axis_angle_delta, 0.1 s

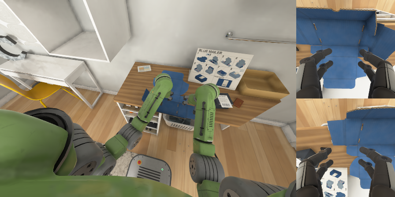R 545 -214 135, 41 -1 -91, 4 100 0, 70, tips 18 -43 147, 18 43 147, -18 43 147, -18 -43 147. L 555 -14 145, 41 -1 -91, 4 100 0, 69, tips 18 43 147, 18 -43 147, -18 -42 147, -18 43 147. Base. Camera 105 -33 719, 57 17 -81, 24 -97 -3

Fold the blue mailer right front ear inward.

right position: 0.0 0.1 0.0; rotation: -0.97 0.16 0.16 0.1; thumb: 0.0 0.1 -0.1; index: 0.0 0.0 0.0; middle: 0.0 0.0 0.0; ring: 0.0 -0.1 0.0
left position: 0.3 -0.6 -2.7; rotation: -0.36 -0.71 -0.60 0.6; gripper: 7.0; thumb: 0.0 0.0 0.0; index: 0.0 0.0 0.0; middle: 0.0 0.1 0.0; ring: 0.0 -0.1 0.0
base: 0.0 0.0 0.0
